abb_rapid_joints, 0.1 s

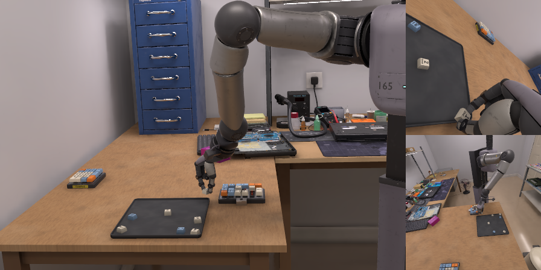R joints 105 10 -37 124 6 28 68, 244 -452 57, -1 -1 -100, 0 -100 1, 5, tips 13 27 105, 13 52 105, 5 37 59, -8 34 52. Torso joints 806. Base. Camera 1040 461 464, -64 -74 -21, -75 66 -5
MoveAbsJ [104.6,10.0,-36.8,123.8,5.9,28.2,67.9], vmax, fine, tool0;
g_MoveTo 4.6;
Set_thumb [12.7,27.3,104.7];
Set_index [13.1,51.9,105.4];
Set_middle [5.3,37.1,58.8];
Set_ring [-8.1,34.0,52.2];
Set_torso [806.0];
Set_base [0.0,0.0,0.0];

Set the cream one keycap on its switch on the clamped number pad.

MoveAbsJ [99.1,14.7,-40.7,130.1,-12.0,56.8,59.5], vmax, fine, tool0;
g_MoveTo 0.0;
Set_thumb [13.3,32.1,103.5];
Set_index [13.7,47.5,104.2];
Set_middle [5.2,36.9,59.3];
Set_ring [-8.1,34.0,52.1];
Set_torso [807.0];
